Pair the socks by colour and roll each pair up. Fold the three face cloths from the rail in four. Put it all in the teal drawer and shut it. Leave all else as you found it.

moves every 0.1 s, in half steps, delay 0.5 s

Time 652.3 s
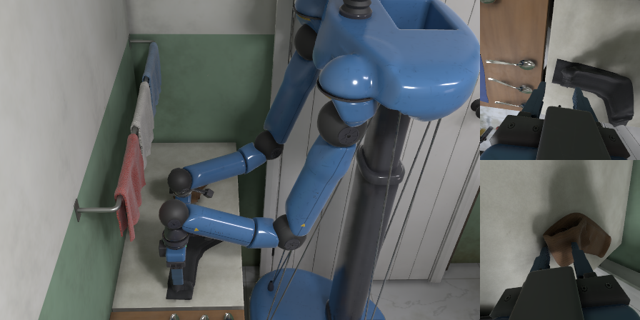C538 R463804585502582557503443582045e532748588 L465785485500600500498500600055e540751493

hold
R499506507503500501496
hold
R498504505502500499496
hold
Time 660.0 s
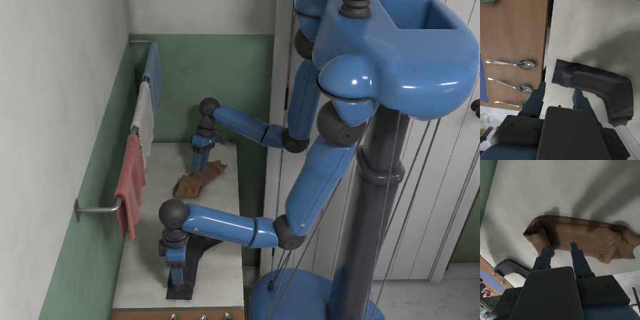C538 R471794613483594470545535582042e556754605 L464785485500600500498500600055e540751493

R485500474530500483500
R485500474528500484500
R488498477524500486500
R490498480520500490500
R495500489510500494500
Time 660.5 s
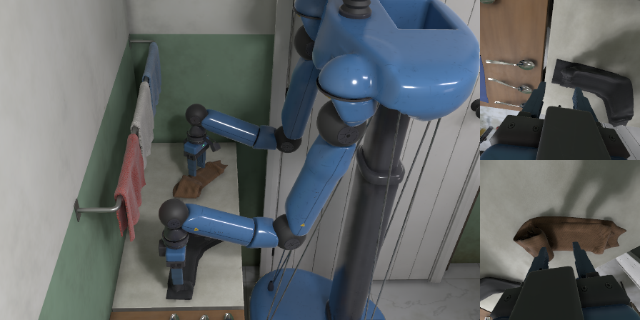C538 R470794610499600499548502588050e548753604 L464785485500600500498500600055e540751493

R499500498501500497503
R500498500
hold
hold
hold
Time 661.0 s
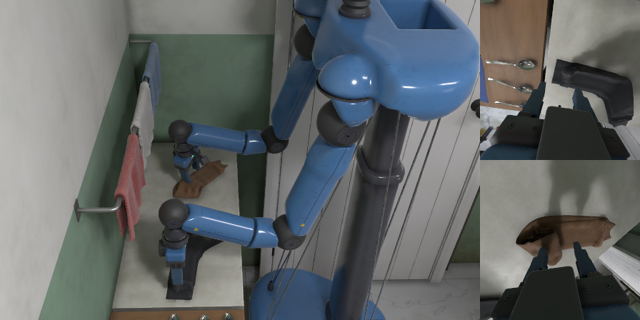C538 R466794604513596523547473584053e537751600 L464785485500600500498500600055e540751493

hold
hold
R498502490506494498500
R495504478511486495500
R491504467515480494500
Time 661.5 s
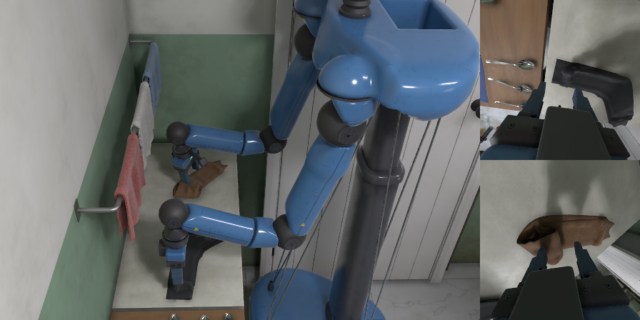C538 R466794603514596524546472584056e536750600 L464785485500600500498500600055e540751493

R488502462517478493503
R488502462517476493500
R491506467517476493500
R494506474516478496500
R495508483514480497500
R496510491510484498500
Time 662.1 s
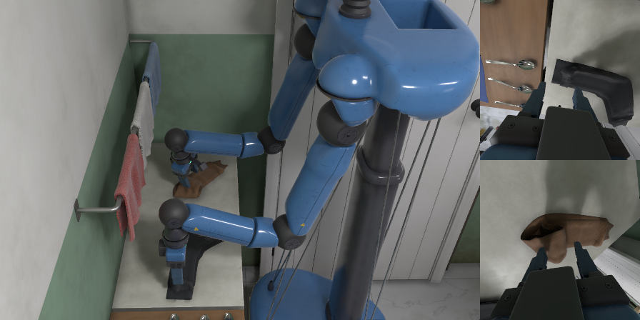C538 R465795599514594532538465586056e534750597 L464785485500600500498500600055e540751493

R499514498508486499500
R501520502508488499500
R501524502508488499500
R500520504506490500500
R500516504504492500496
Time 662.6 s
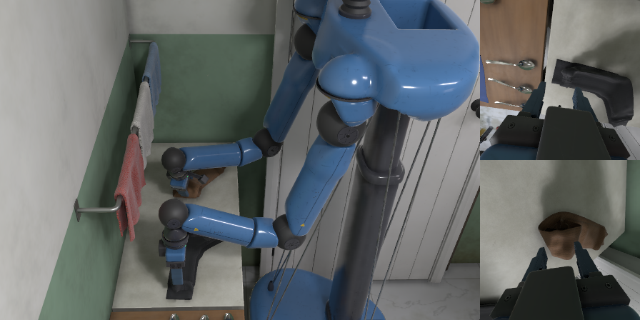C538 R462796591510587549517450585056e531748591 L464785485500600500498500600055e540751493

R500512504
R500508506
R502506510
R503506512502500499496
R501508513
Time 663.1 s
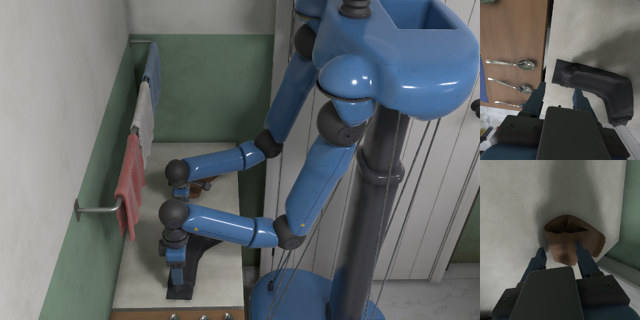C538 R462801591505583556507444582059e532748590 L464785485500600500498500600055e540751493

R501508513500502500496
R500510515
R500510515503500501496
R501514517
R501514517502500499496
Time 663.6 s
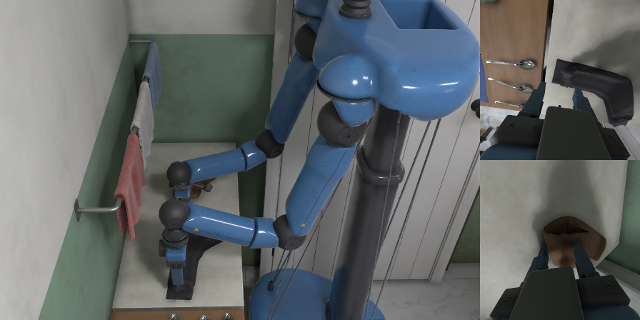C538 R462803592504582557505443582051e533749591 L464785485500600500498500600055e540751493

hold
R501512513504502500496 L497500503
hold
R500510511504500498496
hold
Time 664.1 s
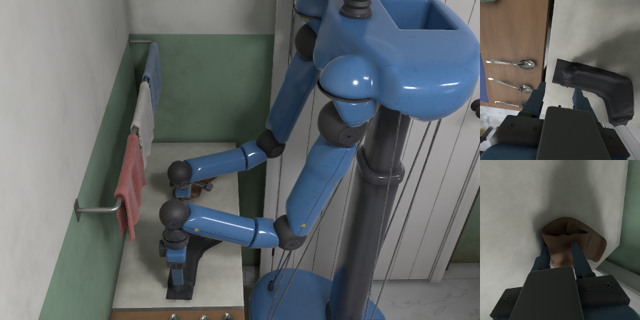C538 R462804594503582556505443582043e533749592 L465785485500600500498500600055e540751493

R499508509503500501496
hold
R499504507502502499496
hold
R497502503501500502496
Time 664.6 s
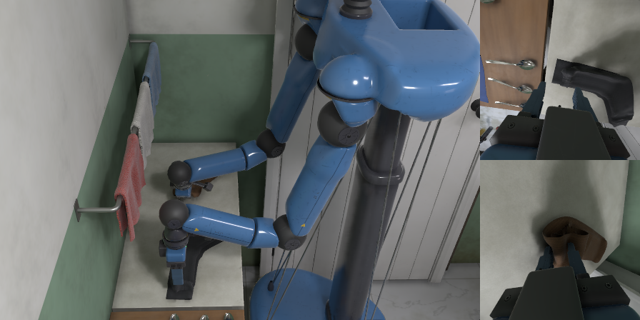C538 R463805595504582557505443582031e534749592 L465785485500600500498500600055e540751493

R499502503
R500500500500500500496
hold
R500500500500500500496
hold
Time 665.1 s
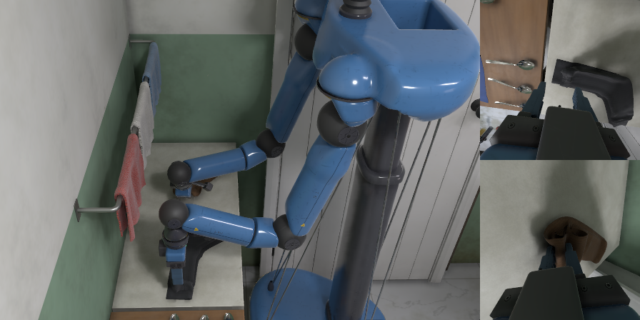C538 R463805596505582557505443582023e534749592 L464785485500600500498500600055e540751493

R500498500500500500497
hold
R500500500500500500497
hold
hold
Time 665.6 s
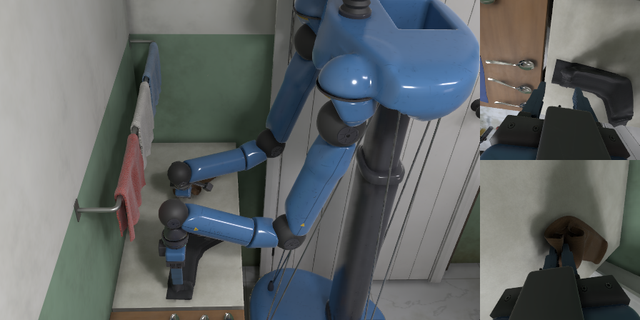C538 R463806596504582557505443582012e534749592 L464785485500600500498500600055e540751493

hold
R496498491494502500500
R492494480487502501500
R489492474484502502500
R490490472481504501500
R490488470478504500500
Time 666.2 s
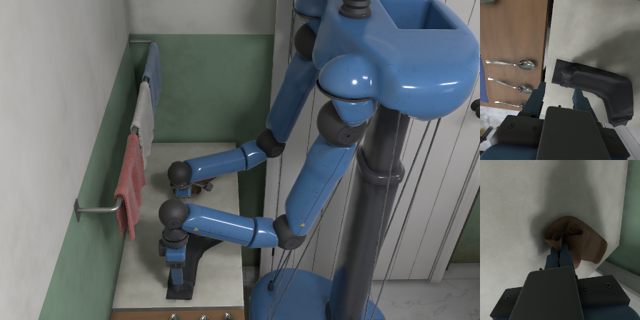C538 R463805596504582557506442582007e534749592 L464785485500600500498500600055e540751493

R489488472477504503500
R493488477476506504500
R496488484474506504500
R498486494474508504500
R500484504471510503500
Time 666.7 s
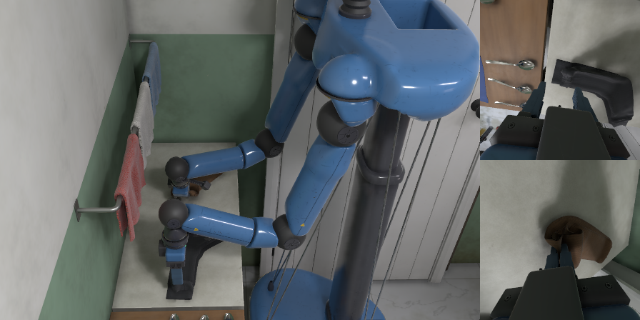C538 R461804591505588548508452587007e532749592 L464785485500600500498500600055e540751493

R503482512469510504500
R505482517470512506500
R507482523468514507500
R508482525468516507500
R508486525469516509500
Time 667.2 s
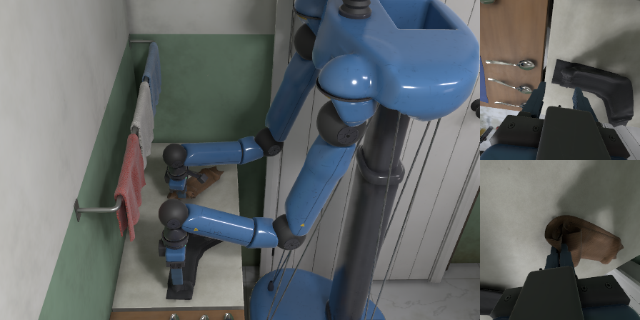C538 R459800586504597526514474595007e533749594 L464785485500600500498500600055e540751493

R509490522470516510500
R509494522468516511500
R511496521469516513500
R512500519470516512500
R511504517471518514500
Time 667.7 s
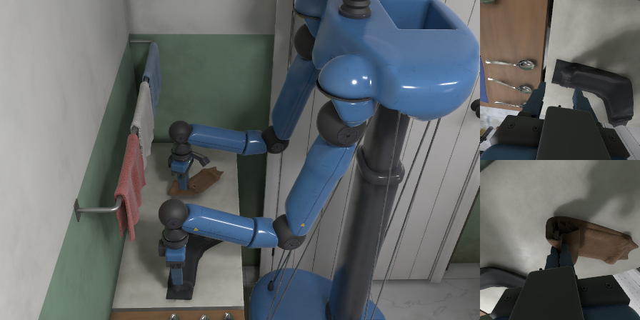C538 R460795591499600496527504596007e539751601 L464785485500600500498500600055e540751493

R511504517471518514500
R514506518473518513500
R514506518474518515500
R513508516475516517500
R512510514476514516500
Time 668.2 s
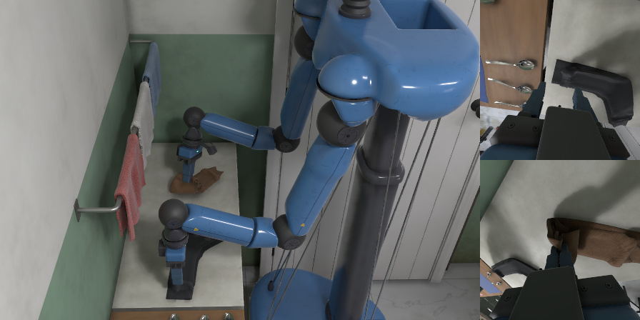C538 R463794596486594468538534586007e549753605 L464785485500600500498500600055e540751493

R512512512478514515500
R509514511480514515500
R509516511484512513500
R508514510488510512500
R507510506489506509500
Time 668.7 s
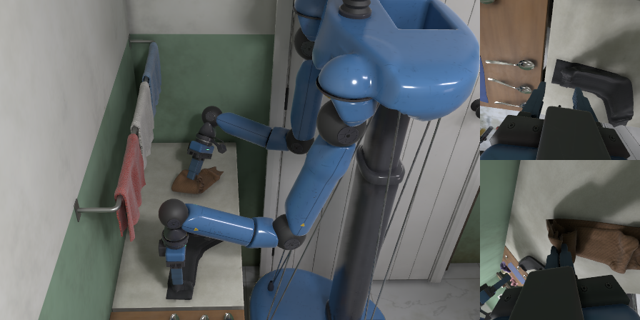C538 R466796601467580450544560566007e561754604 L464785485500600500498500600055e540751493

R503506503493504505500
R501502502
hold
hold
hold
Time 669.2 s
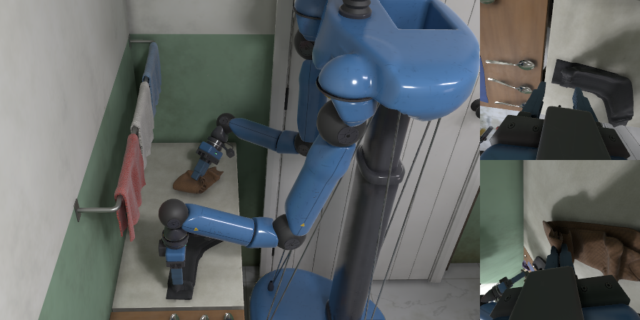C538 R469799604451565442542576550007e567754600 L464785485500600500498500600055e540751493

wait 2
R503502503498498501500
R505506507498496501500
R508508510498494501500
R508506510
R506506510499496503500
R506506508499496503505
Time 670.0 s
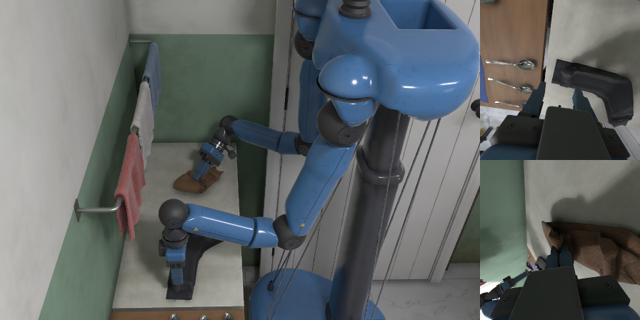C538 R469800605448562441541578547007e568754600 L464785485500600500498500600055e540751493

R504504505500498500500
R503500501501498497509
R499498498
R499496498502500499508
R503494501504500498500
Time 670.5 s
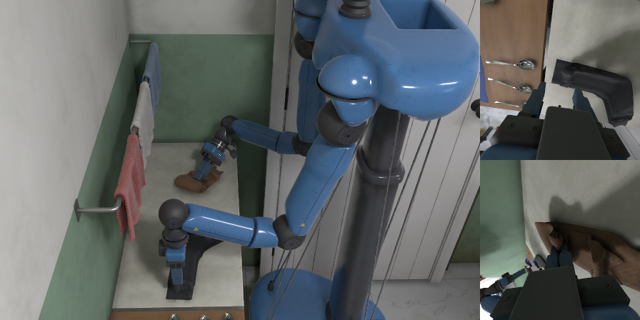C538 R471802607450561438538580547007e566754600 L464785485500600500498500600055e540751493

R507494506507500495500
R509492511508500492500
R510490513510500492500
R511490515511500491500
R512490512513500490503
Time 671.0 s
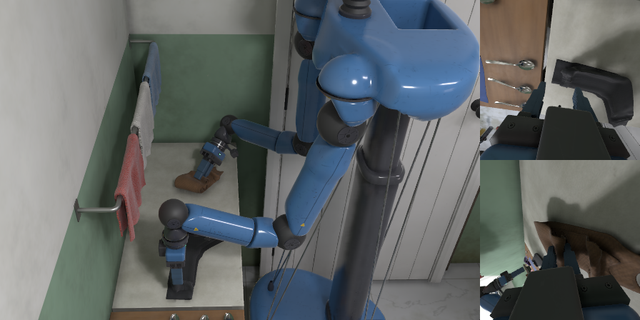C538 R471802608452561438538579549019e566754601 L464785485500600500498500600055e540751493

R506488510515500489500
R503488507517500489507
R500486504521500487500
R501486502524500486512
R501488502528500484500
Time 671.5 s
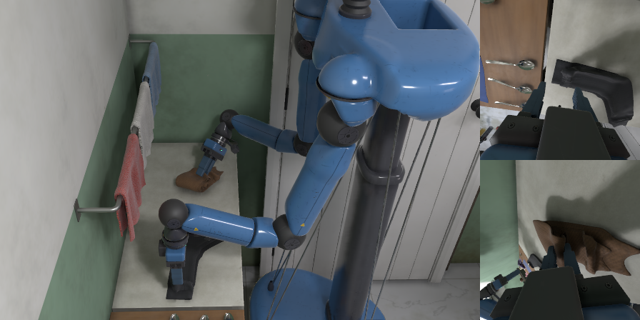C538 R474800611456569443543572555019e566754600 L464785485500600500498500600055e540751493

R501490502530500483506
R501490502530498483500
R501490502530498483505
R497492499529496481500
R497494497529496481504
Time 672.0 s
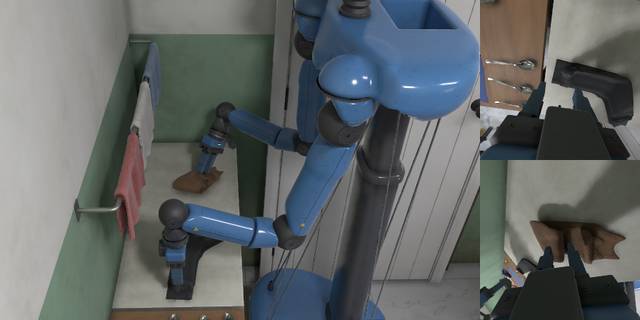C538 R475797613465583457550555566031e566754601 L464785485500600500498500600055e540751493

R494496492529496481500
R492498486529494481504
R486498477529494481500
R482498473527494482503
R479500470527494482500
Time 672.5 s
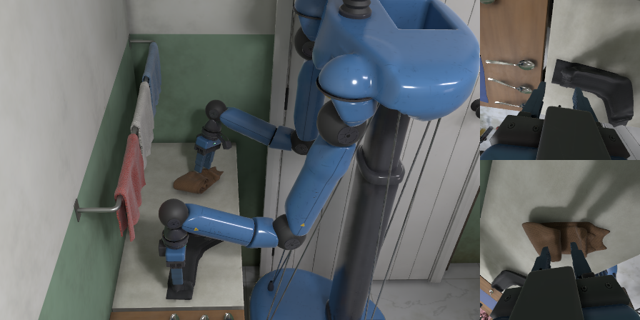C538 R475794613480596483556526579042e562754603 L464785485500600500498500600055e540751493

R479500470525494483500
R482498473521494487500
R487498479517496489500
R493498488
R498498496502500499503
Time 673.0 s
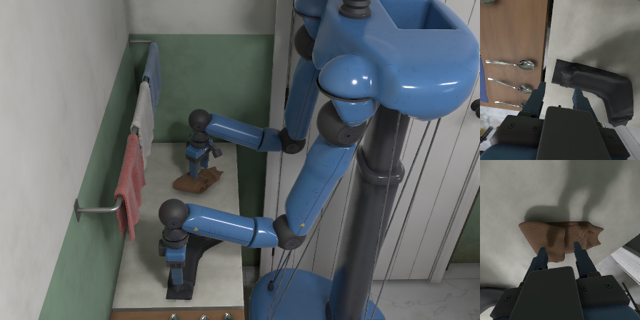C538 R472793608497599510553493584053e551753603 L464785485500600500498500600055e540751493

hold
hold
hold
hold
R497502497506498498500
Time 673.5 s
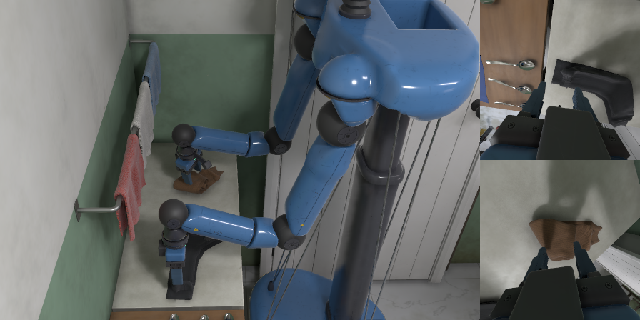C538 R467793602508596528548472583053e540751600 L464785485500600500498500600055e540751493

R491502495508494494505
R488502492512494493500
R488504492514494492500
R487504490516492491500
R490504491515492489504
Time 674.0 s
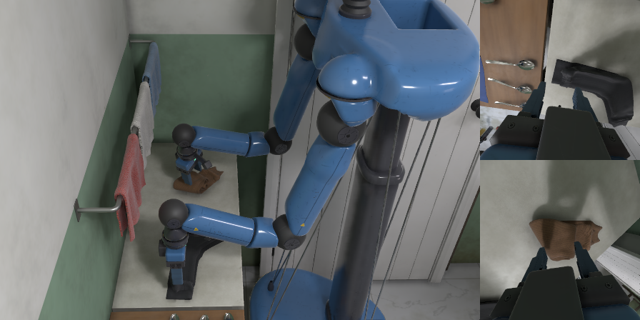C538 R467793602508596528548472583056e540751600 L464785485500600500498500600055e540751493

R492504492512494493500
R494506496510494494500
R497510499508496494500
R501516502506498493500
R502522504506498493500
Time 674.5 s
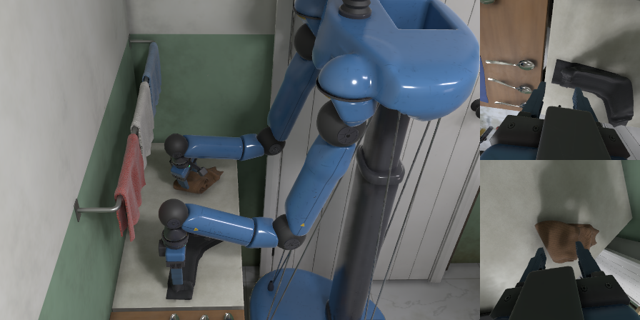C538 R464795600513590541540458581065e534750597 L464785485500600500498500600055e540751493

R502524506504500494500
R502522504502500495500
R502518504502500495496
R502512506
R503508507
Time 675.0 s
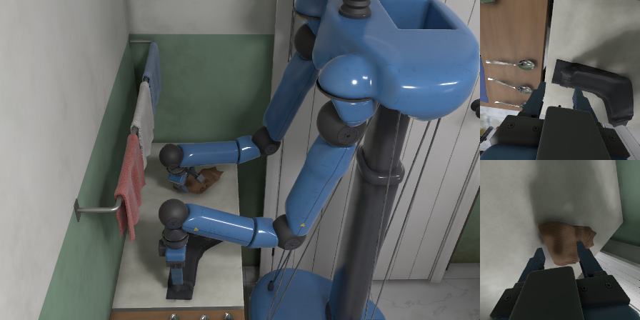C538 R463798599517586549533448579065e530748594 L464785485500600500498500600055e540751493

R503506507
R505508511
R505508511500500500496
R506510515
R505510513502500499496
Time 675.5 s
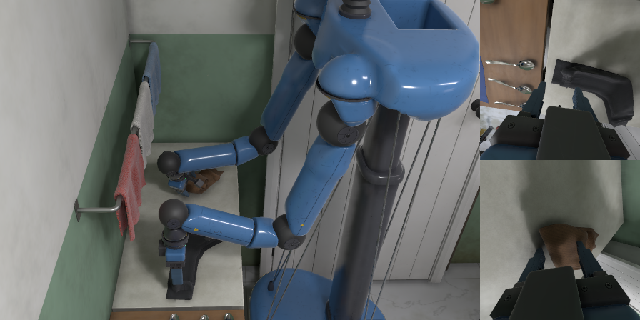C538 R464803600521584551531445578064e528747593 L464785485500600500498500600055e540751493

R507514517
R506514515504500498496
R508516518
R506514515504500498496
hold
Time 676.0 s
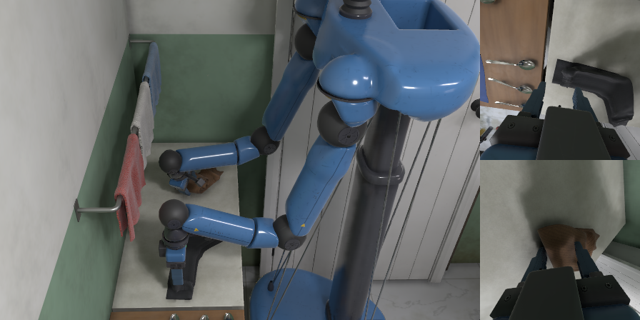C538 R464804602520584550531446578052e529748594 L464785485500600500498500600055e540751493

R503512512504500498496
hold
R502510510504500498496
hold
R501508508502500499496
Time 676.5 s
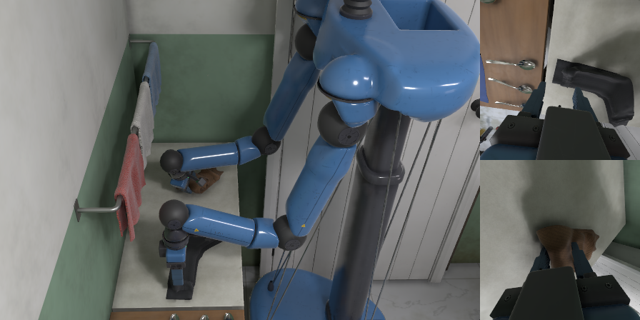C538 R465804603520585550531447578045e530748595 L465785485500600500498500600055e540751493

hold
R500506506502502499496
hold
R500504504502500499496
hold
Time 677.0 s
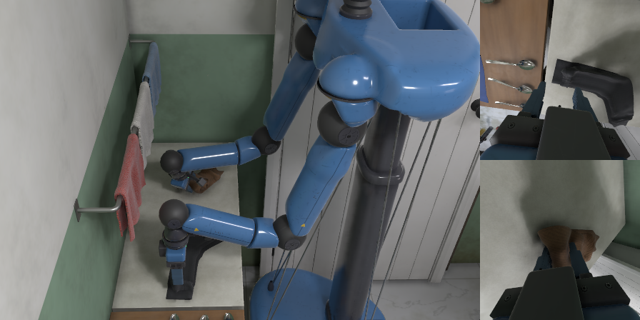C538 R465805604520584550531446578033e530748595 L464785485500600500498500600055e540751493

R499502503501500502496
hold
R500500500500500500496
R500500500
R500500500500500500496
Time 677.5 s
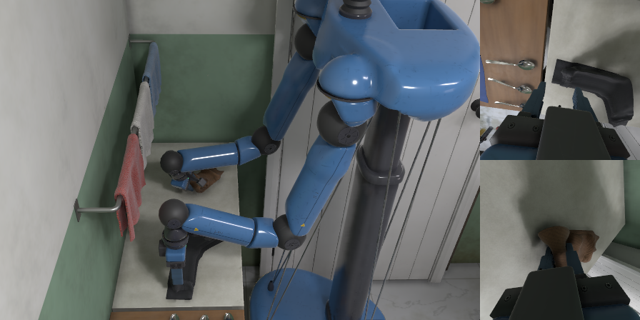C538 R465805604521584550531445578025e530748595 L464785485500600500498500600055e540751493

hold
R499502498500500500496
hold
hold
hold
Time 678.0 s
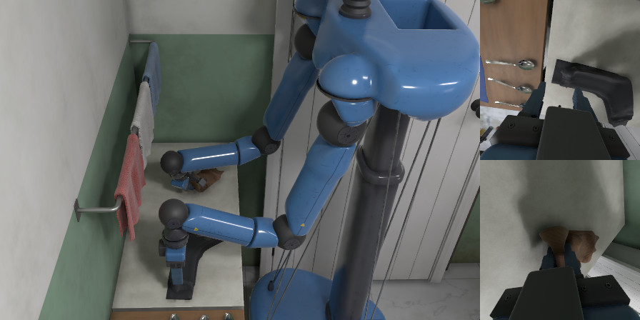C538 R465805605521584551531445578018e530748595 L464785485500600500498500600055e540751493

R497502499498500501496
R497498499494500502500
R498492496488500507500
R498488494480500510500
R498482494473502513496
R498478494470502517500
R498478496472502516500
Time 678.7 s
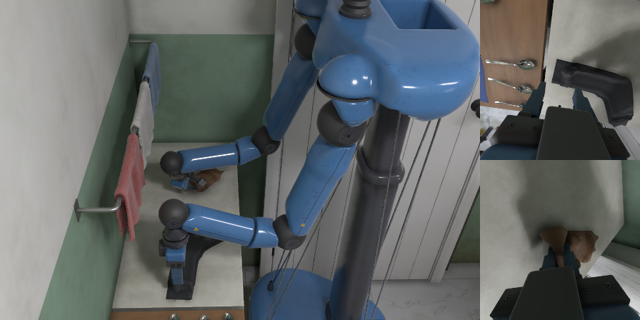C538 R465805605521583551531444577016e530748595 L464785485500600500498500600055e540751493

R499478498472502516500
R501478502475504517500
R505480507475506517500
R510480513475508517500
R512480519475508517500
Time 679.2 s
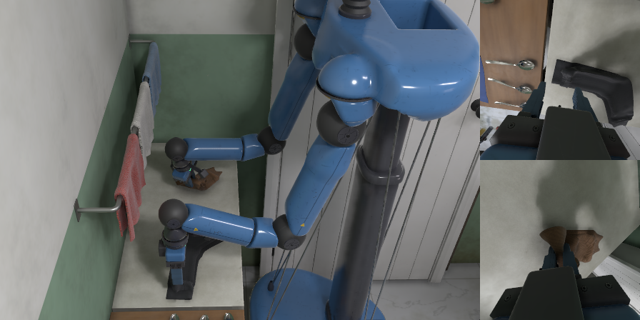C538 R465802604512593534537464586015e536750599 L464785485500600500498500600055e540751493

R515482520476510516500
R515484522477510518506
R515488522477512518500
R517494521476512521500
R517500521476514521500
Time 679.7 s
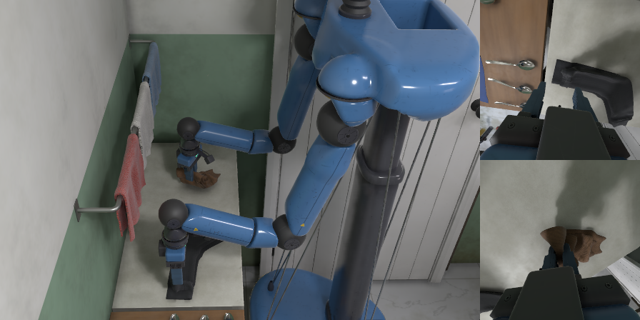C538 R466796605498599510544492589015e545753603 L464785485500600500498500600055e540751493

R518502523477516523500
R520506522477516523500
R520508522477516523500
R519510520479516522500
R517510519482514520500
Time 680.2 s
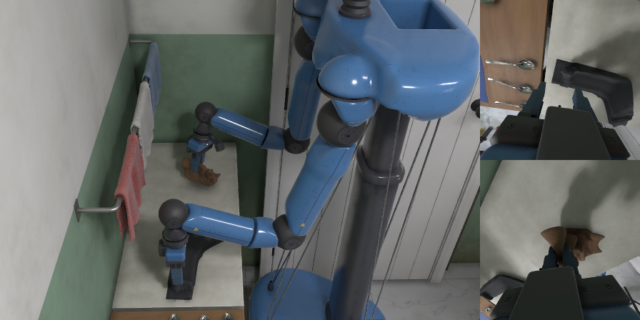C538 R470792611481597488552520583015e558754604 L464785485500600500498500600055e540751493

R514514518485512517500
R512514512488510514500
R508510508492506508500
hold
hold
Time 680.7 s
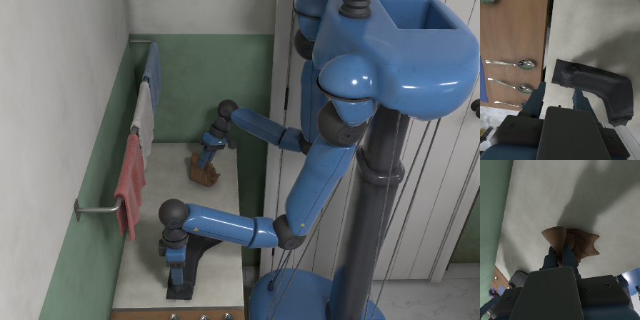C538 R475794617458587473556548568014e571753599 L464785485500600500498500600055e540751493

hold
hold
hold
R503506501496496500500
R506512504491492499500
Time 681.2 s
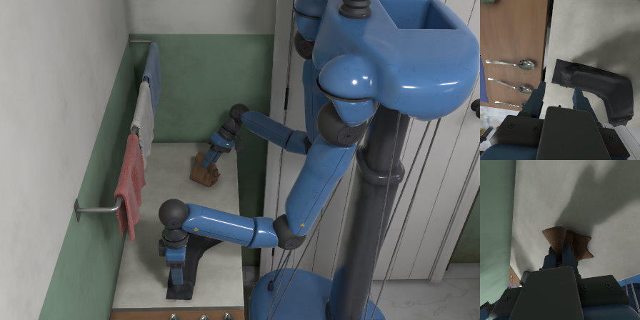C538 R478797620448579468555560559014e575753594 L464785485500600500498500600055e540751493

R508514508489492500500
R506516508489490500500
R506516508491490499500
R507512506493492499510
R503504501497496497500
R498498496501500497518
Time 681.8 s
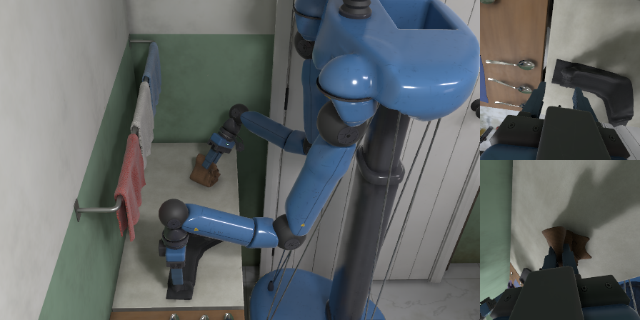C538 R478798620449578463553562558014e573753595 L464785485500600500498500600055e540751493

R496494495503500497500
R497496497505500496512
R501494502507500495500
R508492508510500492500
R511492511512500488500
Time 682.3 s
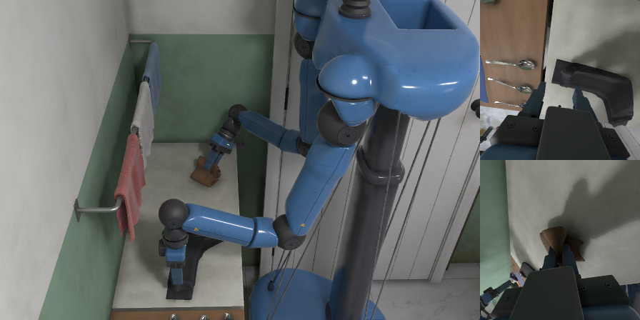C538 R479801622453576455550565558014e569753597 L464785485500600500498500600055e540751493

R511492511514500488503
R509488511516500487500
R509486511516500487500
R506486508515498489500
R503484507514496492504
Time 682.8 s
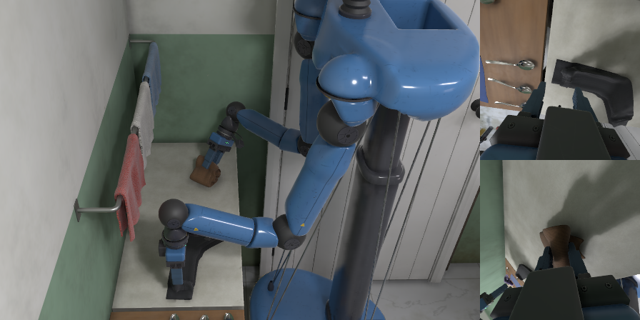C538 R480800622457581461553558562033e569753597 L464785485500600500498500600055e540751493

R502480506512494493500
R502476506513492495500
R502476504516490496500
R502478504516488496505
R500480504516486498500
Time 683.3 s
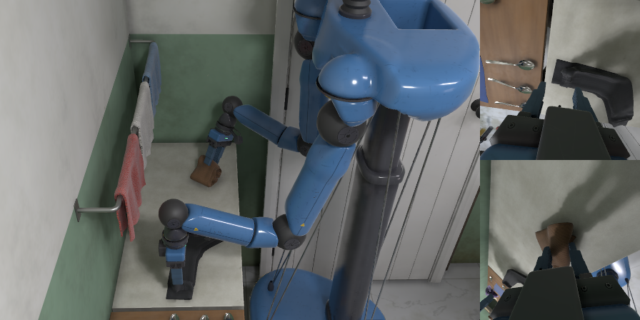C538 R482796625467591473558542570040e569754599 L464785485500600500498500600055e540751493

R499480507516486498504
R492482508517486499500
R483486507519484499504
R471486508519480499500
R459486510520478501504
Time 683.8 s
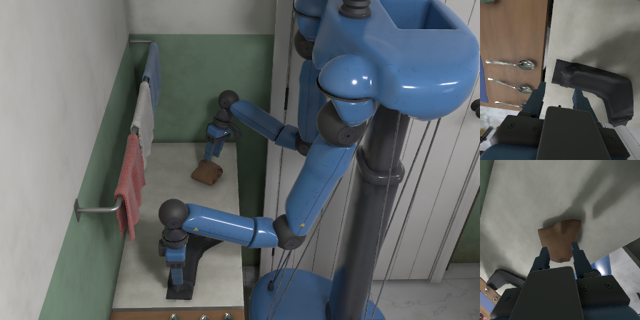C538 R483790626473595483553529580045e567754600 L464785485500600500498500600055e540751493

R453488511520480502500
R454490510519480503503
R461490510516482502500
R470492506512486502500
R482494503507492501500
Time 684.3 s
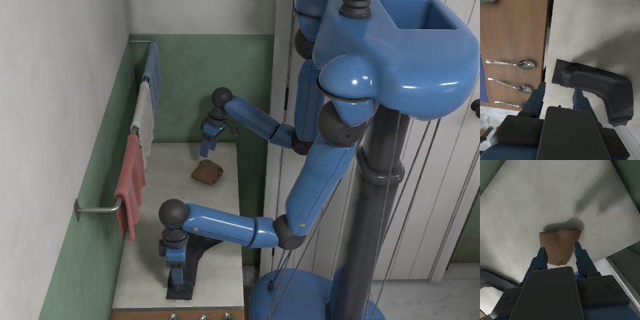C538 R478786628476597496539513591057e563754603 L464785485500600500498500600055e540751493

hold
hold
hold
hold
hold
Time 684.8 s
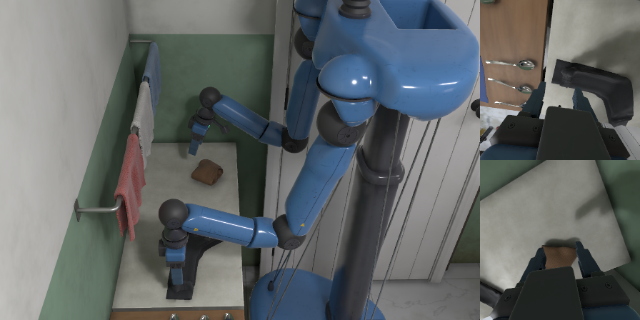C538 R467783631474596506524500597060e555754605 L464785485500600500498500600055e540751493

hold
L500510500503502501500
L501522502504502500500
L501532502504502500500
L500536500504504500500
L500538500506504500500
L501538502506504500500
L501536502504504500500
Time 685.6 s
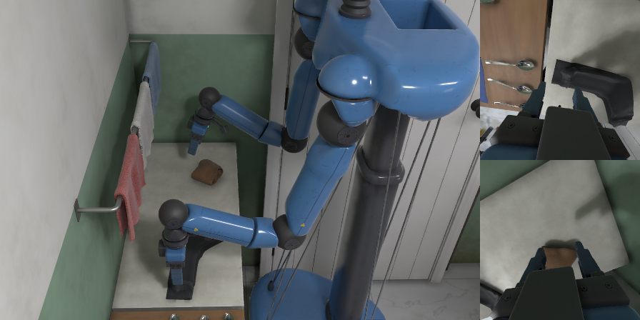C538 R467783631474596507523500597060e554754605 L464786485500600501499499600055e540751493

L498532501
L500528500
L500526500
L500526500
L500524500
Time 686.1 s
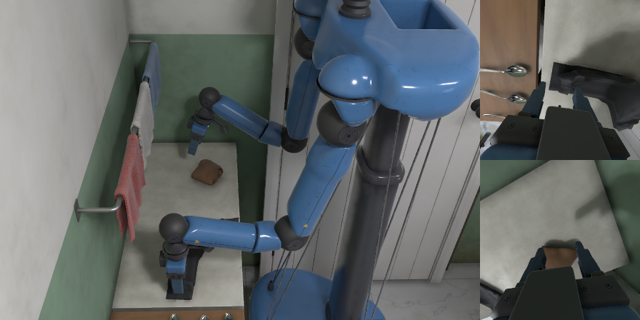C538 R467783631474596507523500597060e554754605 L464796486501600506502494600055e542751493

L502520499
L500516500501500502496
L500508504
L501502508502500499500
L502500510504500498500
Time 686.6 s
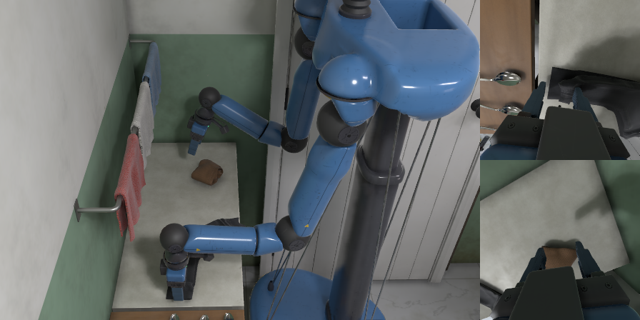C538 R467783631474596507523500597060e554754605 L464804486500600507503493600055e543752493

L499500509504500500496
L499500509
L500500511504500500496
L500500511506500500500
L501500508506500500496
